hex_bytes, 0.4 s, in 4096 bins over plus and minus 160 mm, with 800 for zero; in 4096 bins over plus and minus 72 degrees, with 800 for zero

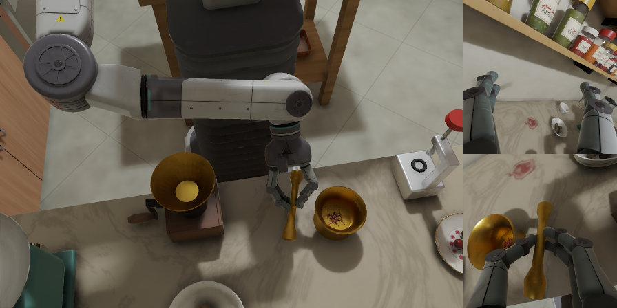R 95 749 289, 12 75 -65, -97 22 8, 8, tips 0 -13 144, 12 13 146, -12 10 146. L 409 305 211, -31 7 -95, -88 -40 26, 126, tips 0 75 145, 12 -74 147, -12 -74 147. Camera 1685, -4 88 48, 100 5 0

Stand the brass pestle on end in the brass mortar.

9007586FB885761BD4FFF800800800800800800800800800800800801800800800000800800800800800800800800800
